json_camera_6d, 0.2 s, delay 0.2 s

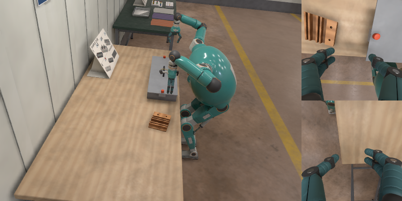R 224 -574 2412, -8 81 58, -100 -10 0, 60, tips 0 -39 145, 12 38 146, -12 38 146. L 128 -86 1686, -9 81 58, 5 -58 81, 80, tips 0 49 146, 12 -48 147, -12 -48 146. Base. Camera 1087, 8 -81 -58
{"right": {"position": [0.224, -0.574, 2.412], "rotation": [-0.053, 0.582, -0.812, -0.995, -0.097, -0.005], "gripper": 0.060, "thumb": [0.000, -0.039, 0.145], "index": [0.012, 0.038, 0.146], "middle": [-0.012, 0.038, 0.146]}, "left": {"position": [0.128, -0.086, 1.686], "rotation": [-0.995, -0.101, -0.007, 0.053, -0.581, 0.812], "gripper": 0.080, "thumb": [0.000, 0.049, 0.146], "index": [0.012, -0.048, 0.147], "middle": [-0.012, -0.048, 0.146]}, "base": [0.000, 0.000, 0.000]}

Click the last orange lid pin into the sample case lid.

{"right": {"position": [0.224, -0.573, 2.412], "rotation": [-0.053, 0.582, -0.811, -0.995, -0.097, -0.005], "gripper": 0.060, "thumb": [0.000, -0.039, 0.145], "index": [0.012, 0.038, 0.146], "middle": [-0.012, 0.038, 0.146]}, "left": {"position": [0.158, -0.049, 1.619], "rotation": [-0.995, -0.099, -0.006, 0.052, -0.576, 0.816], "gripper": 0.080, "thumb": [0.000, 0.049, 0.146], "index": [0.012, -0.048, 0.146], "middle": [-0.012, -0.048, 0.146]}, "base": [0.000, 0.000, 0.000]}
